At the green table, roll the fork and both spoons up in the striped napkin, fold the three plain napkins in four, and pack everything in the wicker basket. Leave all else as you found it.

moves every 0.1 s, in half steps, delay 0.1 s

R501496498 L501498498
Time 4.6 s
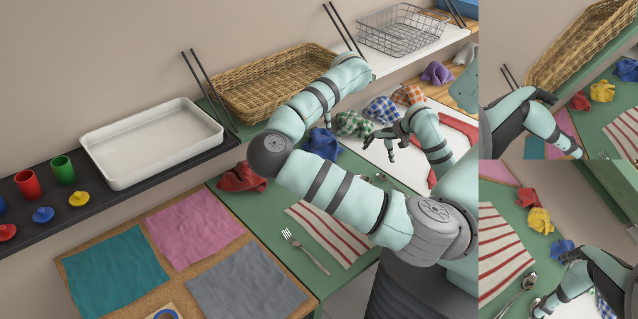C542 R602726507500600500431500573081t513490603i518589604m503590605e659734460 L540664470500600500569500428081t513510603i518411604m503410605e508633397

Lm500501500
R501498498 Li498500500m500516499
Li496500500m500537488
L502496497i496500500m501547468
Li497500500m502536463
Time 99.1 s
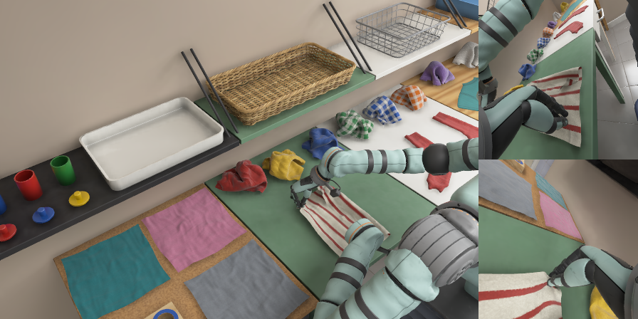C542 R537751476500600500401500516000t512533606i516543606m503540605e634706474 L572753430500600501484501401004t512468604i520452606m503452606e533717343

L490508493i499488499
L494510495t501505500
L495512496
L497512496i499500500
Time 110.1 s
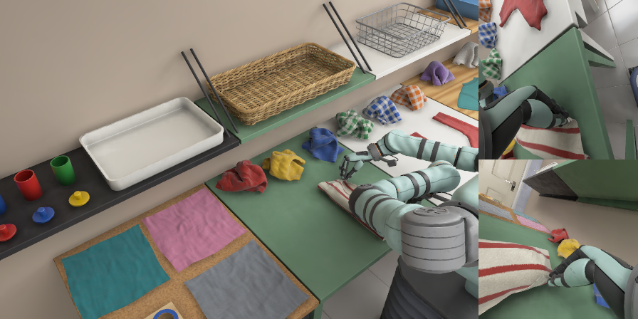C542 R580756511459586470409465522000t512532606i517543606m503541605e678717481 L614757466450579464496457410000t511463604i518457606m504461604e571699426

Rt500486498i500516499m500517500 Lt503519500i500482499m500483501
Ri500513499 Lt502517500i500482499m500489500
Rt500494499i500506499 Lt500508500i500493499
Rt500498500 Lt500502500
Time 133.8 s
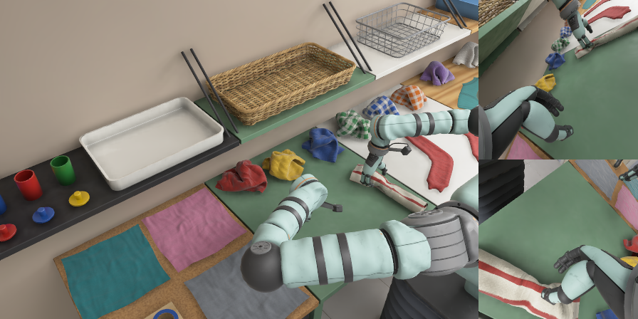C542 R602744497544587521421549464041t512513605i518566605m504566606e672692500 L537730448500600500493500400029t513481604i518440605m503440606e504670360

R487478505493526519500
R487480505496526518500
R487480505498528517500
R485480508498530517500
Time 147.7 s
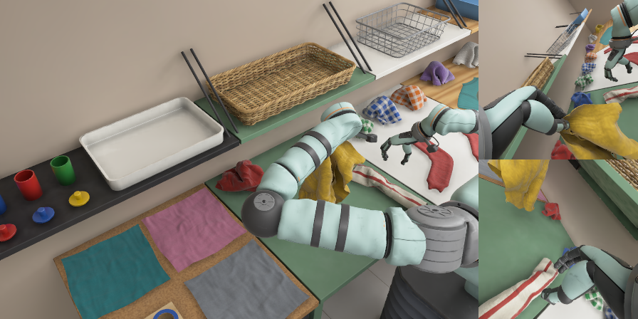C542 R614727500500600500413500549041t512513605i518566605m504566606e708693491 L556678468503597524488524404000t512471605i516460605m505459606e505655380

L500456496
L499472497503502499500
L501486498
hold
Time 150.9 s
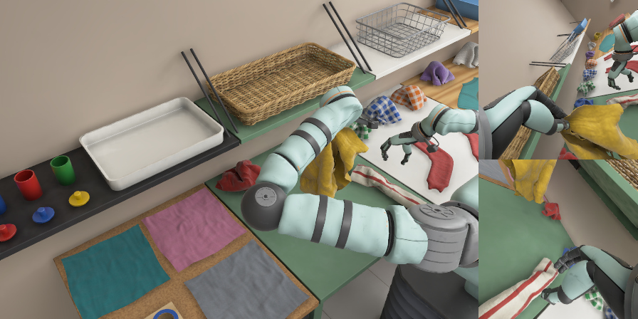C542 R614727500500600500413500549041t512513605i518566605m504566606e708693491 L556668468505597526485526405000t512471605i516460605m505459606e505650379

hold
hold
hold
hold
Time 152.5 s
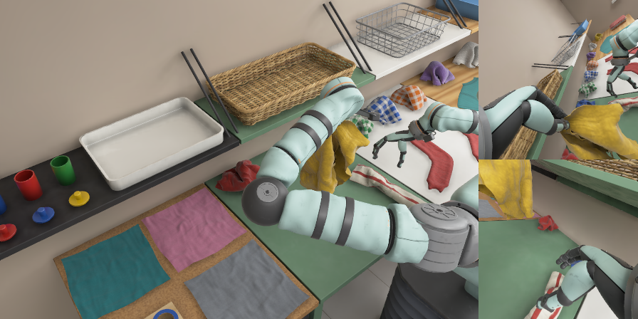C542 R607727498476592468418498557065t512501605i518578605m504578606e709696488 L556662468505597526485526405000t512471605i516460605m505459606e505646379

R478498494473508520500 L501484498
R478498491473508520500e490532480 L501484498
R478498491473508520500 L502482496
R478500491473508520500 L502482496
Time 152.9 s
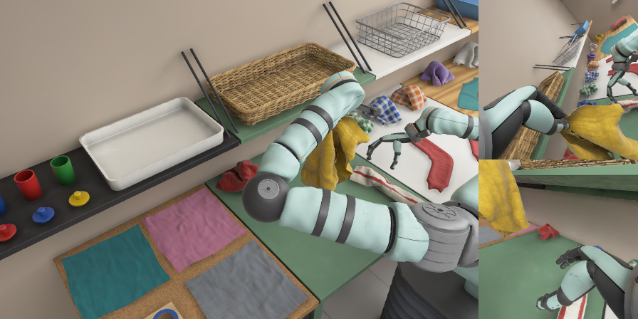C542 R600726497458576450422499563065t512501605i518578605m504578606e707704484 L556659468505597526485526405000t512471605i516460605m505459606e506644379

R476502490473508523500 L501484498
R474500490477510524500 L501484498
R472502489477510524500 L501484498
R472502489476508526500 L499484497
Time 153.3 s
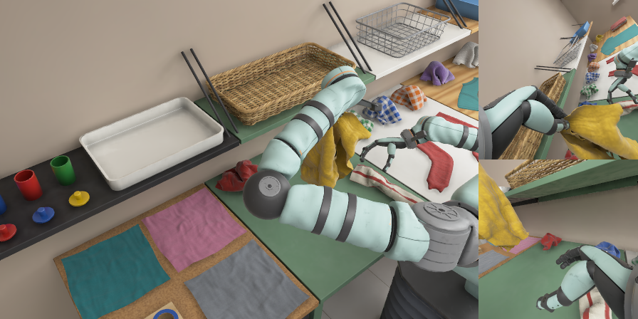C542 R594726494443556440427499568065t512501605i518578605m504578606e705711478 L556656468505597525485526405000t512471605i516460605m505459606e506642380

R471502486476508526500 L500484496
R469500485477508524500 L502486496
R468500484477508524500 L501486498
R466502483477508524500 L501486498
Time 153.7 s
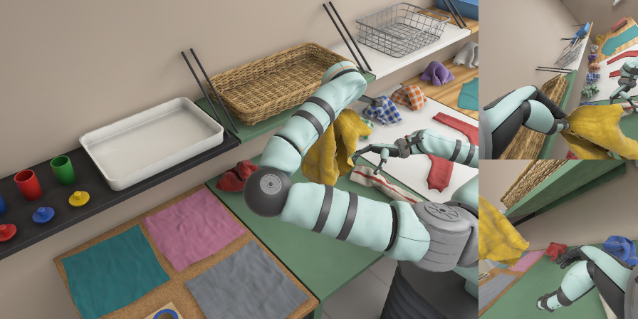C542 R588726492432535436431498572065t512501605i518578605m504578606e701718473 L556654468505597525485526405000t512471605i516460605m505459606e506641380

R462502482475508524500 L501486498
R459502480475508524500 L501486498
R458502477477508524500 L502488496
R455500474480508524500 L502490496
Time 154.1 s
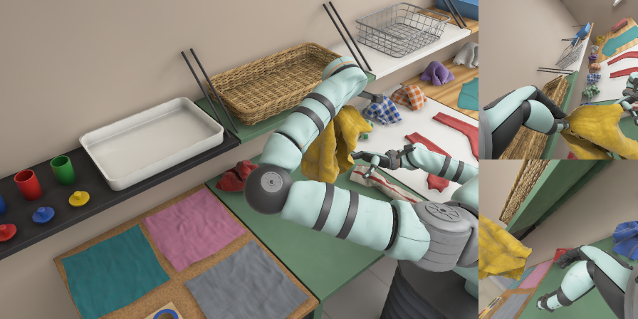C542 R578727488424509436435500576065t512501605i518578605m504578606e692726463 L556651468505597526485526405000t512471605i516460605m505459606e507640380

R449498467483508521500 L501490498
R445496462487508518500 L501492498
R445492462489506514500e447512468 L503494499
R449492464490504511500e460506487 L503494499
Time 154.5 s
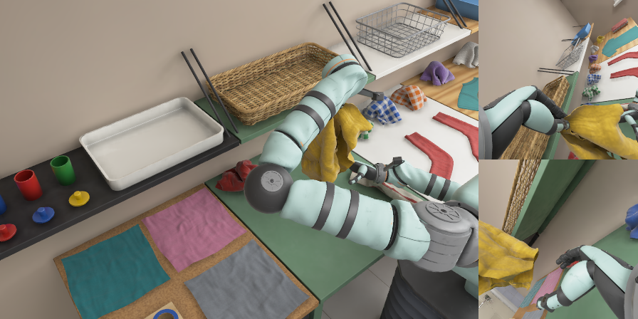C542 R565726480421488441440500580065t512501605i518578605m504578606e676733450 L556650468505597526485526405000t512471605i516460605m505459606e507639380

R464494474494504508500e472502493 L503494499
R479494483e482500496
R491494491499500502500e490500497
Re496500500
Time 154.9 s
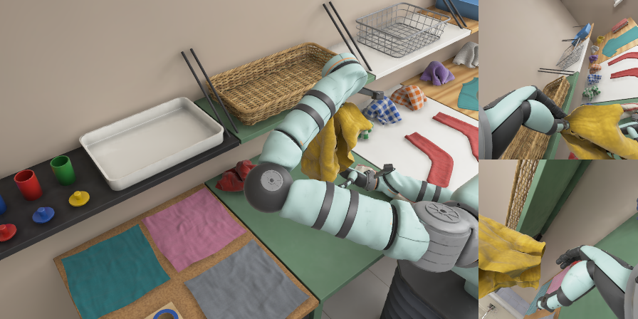C542 R559725476420483442441500581065t512501605i518578605m504578606e672733448 L556649468505597526485526405000t512471605i516460605m505459606e507639380

hold
hold
hold
R503498499
R506498501 L504496500
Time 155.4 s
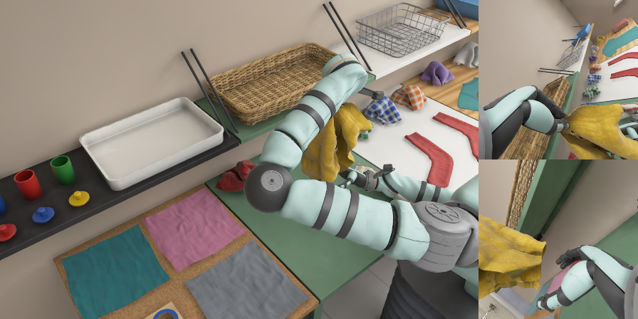C542 R559725476420483442441500581065t512501605i518578605m504578606e672733448 L556649468505597526485526405000t512471605i516460605m505459606e507639380

R505498503
hold
hold
hold
R498496495
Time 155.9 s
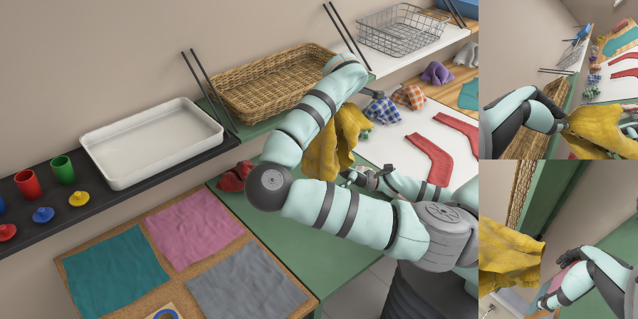C542 R559725477420483442441500581065t512501605i518578605m504578606e672733448 L556649468505597526485526405000t512471605i516460605m505459606e507639381

R495496493
R490494489
R484492483
R480490481
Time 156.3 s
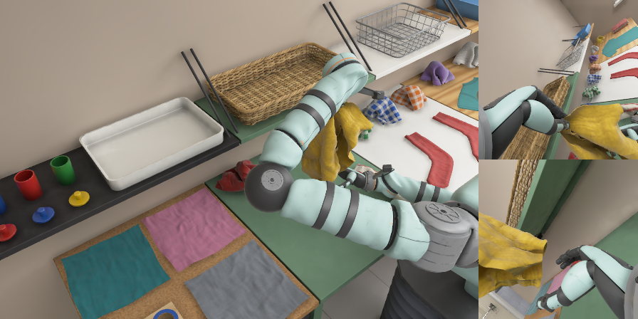C542 R558725475420483442441500581065t512501605i518578605m504578606e671733448 L556649468505597526485526405000t512471605i516460605m505459606e507639381

R478488481
R477486482
R478488481
R478488481
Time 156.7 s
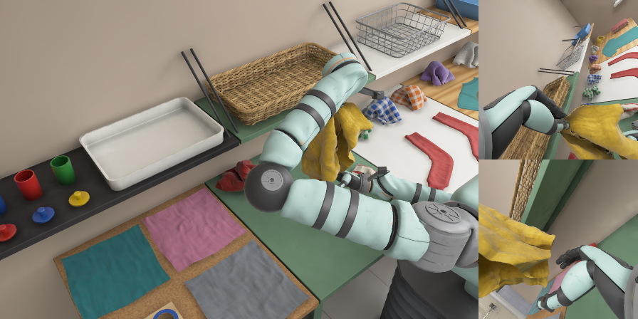C542 R552723471420483442441500581065t512501605i518578605m504578606e667733448 L556649468505597526485526405000t512471605i516460605m505459606e507639381

R479484483
R481484484
R483486485
R488490488
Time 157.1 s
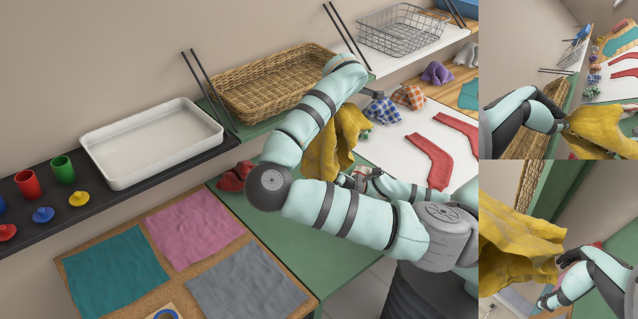C542 R547721468420483442441500581065t512501605i518578605m504578606e664732448 L556649468505597526485526405000t512471605i516460605m505459606e507639381

R495492493
R499494497
hold
R503496499
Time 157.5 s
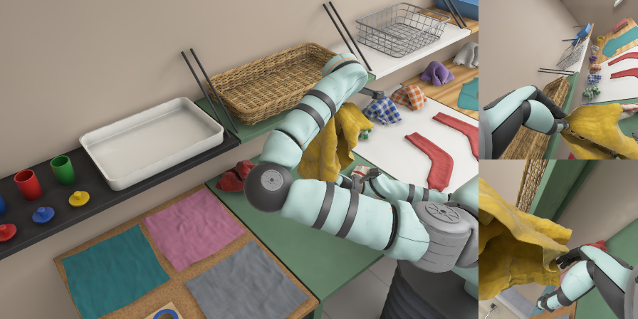C542 R545720466420483442441500581065t512501605i518578605m504578606e663732449 L556649468505597526485526405000t512471605i516460605m505459606e507639381

hold
hold
hold
Rt500504500i500496500m500496500
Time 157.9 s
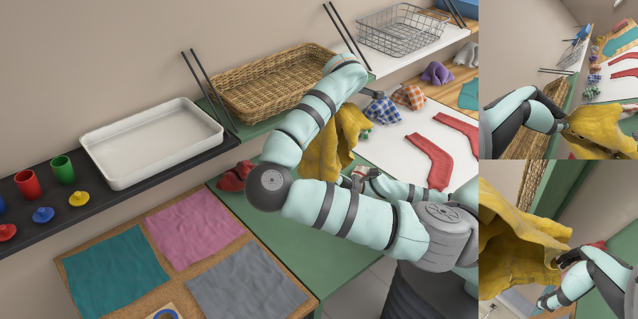C542 R545719466420483442441500581065t512501605i518578605m504578606e663732449 L556649468505597526485526405000t512471605i516460605m505459606e507639381

Rt500505500i500495500
Rt500505500m500496500
Rt500505500i500495500m500495500
Rt500505500i500495500m500495500
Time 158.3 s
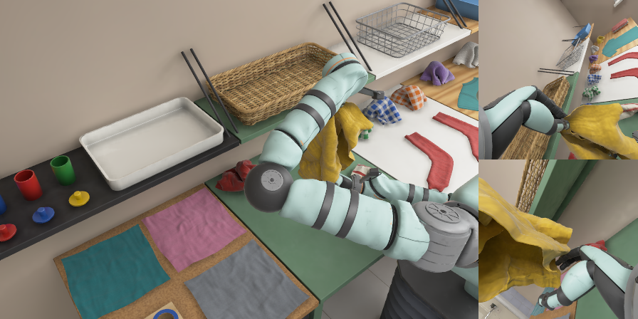C542 R545719466420483442441500581056t513505605i518573605m504574606e663732449 L556649468505597526485526405000t512471605i516460605m505459606e507639381

Rt500504500i500495500m500495500
Rt500504500i500495500m500495500
Rt500504500i500495500m500494500
Rt500504500i500495500m500494499
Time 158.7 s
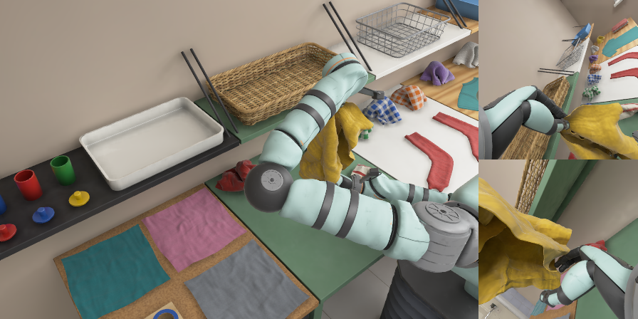C542 R545719466420483442441500581046t513510605i518568605m504569606e663732449 L556649468505597526485526405000t512471605i516460605m505459606e507639381

Rt500504500i500495500m500494499
Rt500504500i500495500m500494500
Rt500504500i500495500
Rt500504500i500495500m500495500
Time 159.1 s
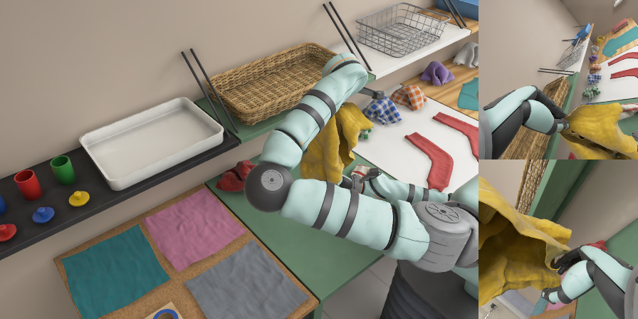C542 R545719466420483442441500581035t513514605i518562605m504561605e663732449 L556649468505597526485526405000t512471605i516460605m505459606e507639381

Rt500504500i500495500m500495500
Rt500505500i500494500m500495500
Rt500505500i500494500m500495500
Rt500505500i500494500m500495500
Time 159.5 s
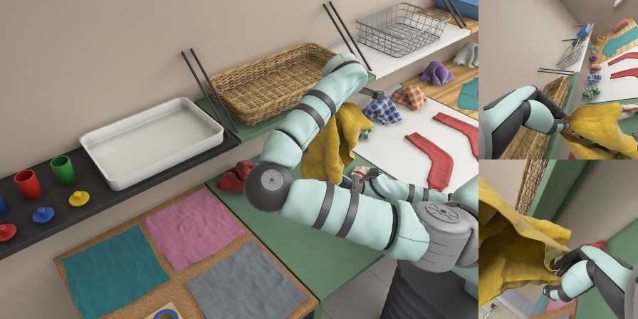C542 R545719466420483442441500581024t513519605i518556606m504555605e663732449 L556649468505597526485526405000t512471605i516460605m505459606e507639381

Rt500505500i500494500m500495500
Rt500505500i500494500m500495500
Rt500505500i500494500m500494500
Rt500505500i500494500m500494500
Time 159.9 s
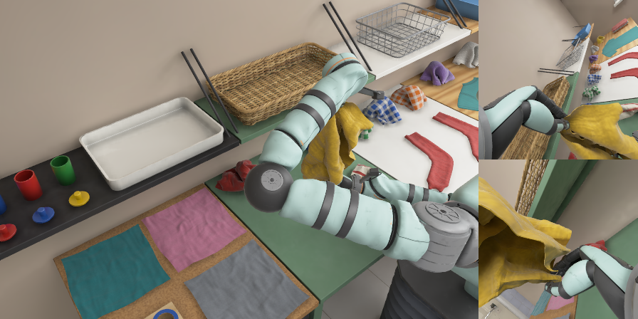C542 R545719466420483442441500581012t513524605i518548606m504550606e663732449 L556649468505597526485526405000t512471605i516460605m505459606e507639381

Rt500505500i500493499m500494500
Rt500505500i500493498m500494500
Rt500506499m500494499
Rt500506500
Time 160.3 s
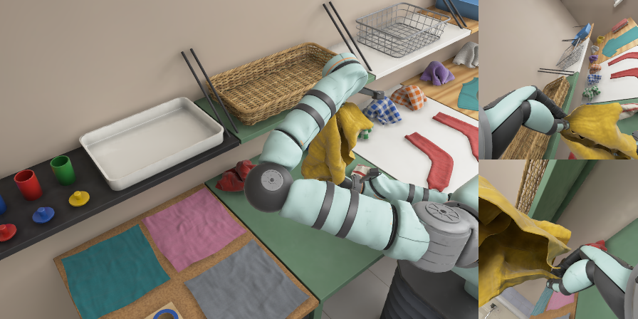C542 R545719466420483442441500581000t513529605i518542605m504543606e663732449 L556649468505597526485526405000t512471605i516460605m505459606e507639381

Rt500507499
Rt500505498i499498499
Rt501510496i499493497m500496498
Rt502515494i498490496m500494497
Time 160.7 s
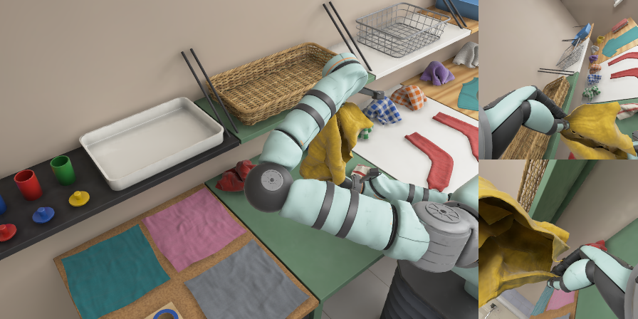C542 R545719466420483442441500581000t512531605i518542605m504540606e663732449 L556649468505597526485526405000t512471605i516460605m505459606e507639381

Rt502517494i498490496
hold
Ri500490496
hold
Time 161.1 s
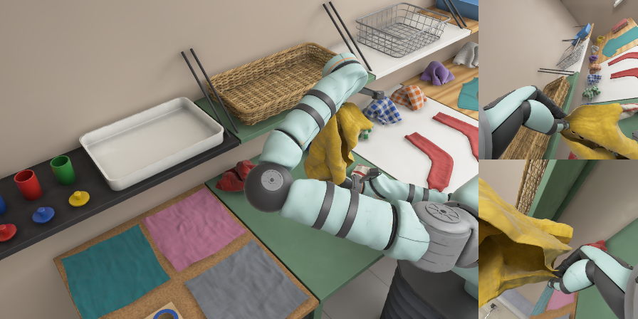C542 R545719466420483442441500581000t511532605i515541605m502538605e663732449 L556649468505597526485526405000t512471605i516460605m505459606e507639381

hold
hold
hold
hold
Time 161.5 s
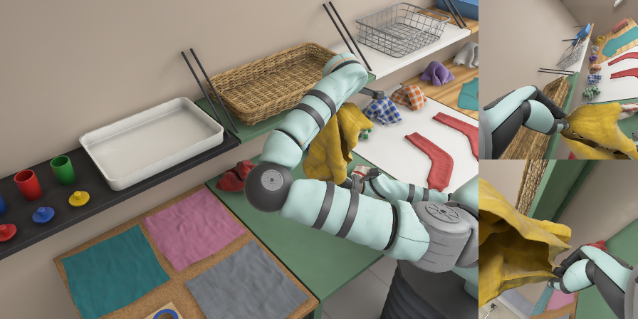C542 R545719466420483442441500581000t511531605i516541605m502538605e663732449 L556649468505597526485526405000t512471605i516460605m505459606e507639381

hold
Re492502485
Re489504472
R507494503501500498500 L498498495498500499500
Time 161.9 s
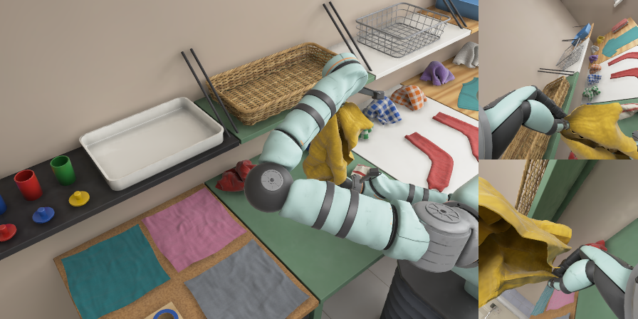C542 R545719466420483442441500581000t511531605i516541605m502538605e662732448 L556649468505597526485526405000t512471605i516460605m505459606e507639381

R516490508504500495500e523494540 L491500491
R532484517511500487500e549482583 L478506485497498496500
R544476528513500482500e553484570 L468510478495496491500
R553466532515500478500 L459514474492494489500
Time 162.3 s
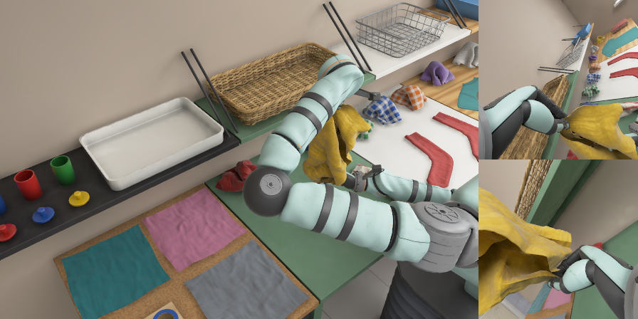C542 R549718468419490442441500581000t511531605i516541605m502538605e668731455 L553650466506597524486525404000t512471605i516460605m505459606e506639378

R559462535519500474500 L453518468492492489500
R555460533520500472500 L453522468491492487500
R550458531520500472500 L458526473491494487500
R542454527520500472500 L462528477493492488500
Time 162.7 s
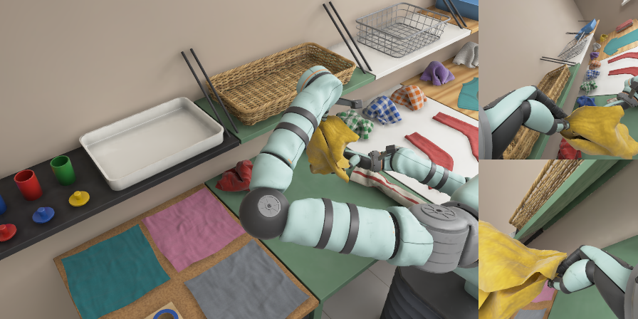C542 R562711477420516442442500581000t511532605i516541605m502537605e676729461 L542656459516597518494519402000t512471605i516460605m505459606e504643364

R534452521520498472500 L466532479494490486500
R532448517522494473500 L466538479495490487500
R530442517522494473500 L466544479495490487500
R527440513522494473500 L468546478496490485500
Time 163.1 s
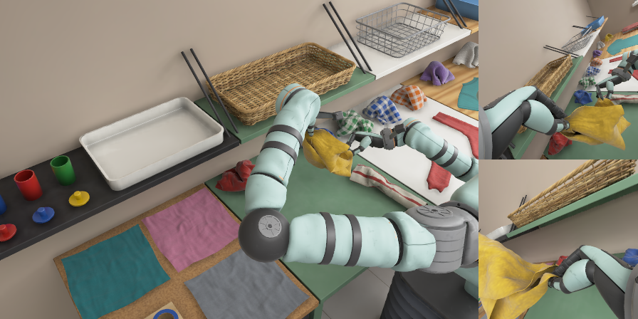C542 R569703482426539445440499580000t511532605i516541605m502537605e678724471 L535663455524596516502516401000t512471605i516460605m505459606e504646357

R523438511522494473500 L470548479496488485500
R520434510522494473500 L475548483495488487500
R517434506520494472500 L480544486495488487500
R512434503522496473500e469406565 L486538491496490485500
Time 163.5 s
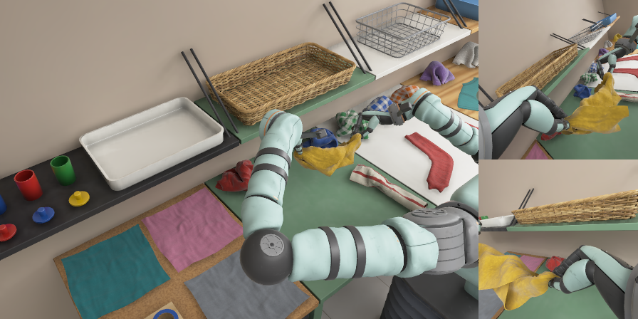C542 R575688485441565452437499577000t511532605i516541605m502537605e675703494 L528675450534593515513512402000t512471605i516460605m505459606e505650348

R504432500524496474500e462402555 L494532495496490485500
R500432496525494476500e459398547 L497528496498492486500
R496430494527494477500e458398535 L502524496500494487500
R494428490528494478500e454396527 L504522500500494487500
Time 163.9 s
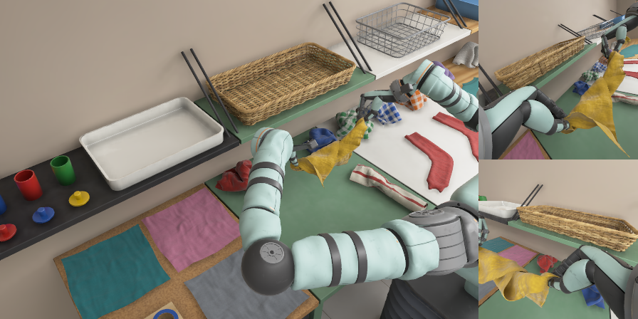C542 R575675485457583464434498575000t511532605i516541605m503537604e666680504 L526683450544588516521508402000t512471605i516460605m505459606e505653346

R491424487529494481500 L506518501502494487500
R486432487526494484500 L508514502502494487500
R486438487523496484500 L507510503501496489500
R490454489517496488500 L509506504500496491500
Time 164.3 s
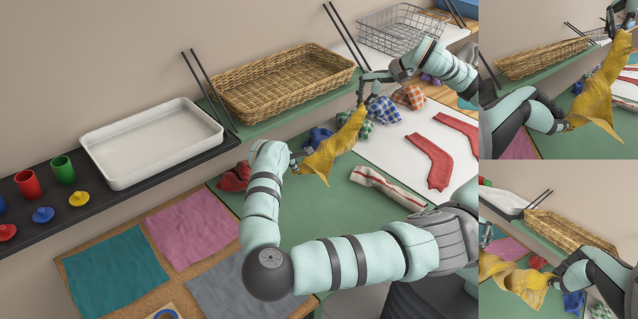C542 R573662484469593479430493571000t511532605i516541605m503537604e659663507 L527687450551584519525506403000t512471605i516460605m505459606e505654346

R495470493510498494500 L507500503
R500482496 L505498503
L504498500500500500500
R504498500500500500500
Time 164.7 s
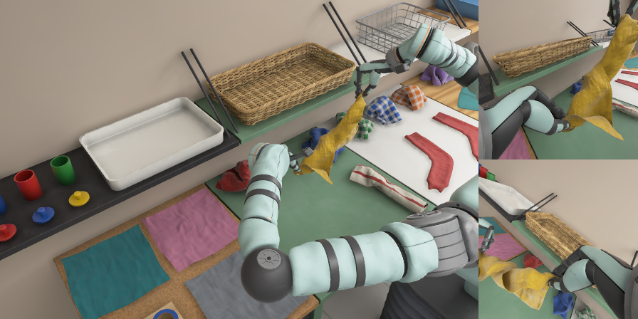C542 R571655482476596487429491570000t511532605i516541605m503537604e654652506 L528688451554582519527505404000t512471605i516460605m505459606e505656346

L503496499
hold
R503496499
hold
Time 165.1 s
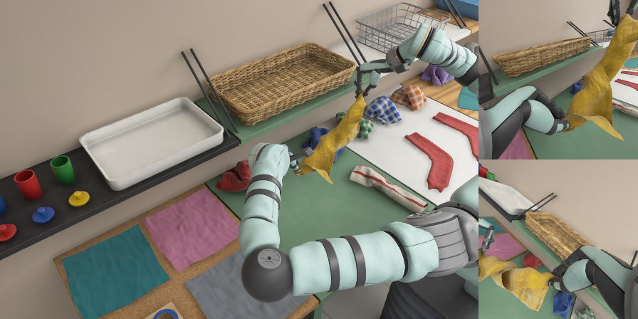C542 R571655482476596487429491570000t511532605i516541605m503537604e654652506 L528688451554582519527505404000t512471605i516460605m505459606e505656346

Lt503482494i500510496m499505497
Lt502493497i501498500m499495499
Lt501506499i501484502m499485500
Lt501511499i501483500m499482499
Lt500513500i501481499m499484499
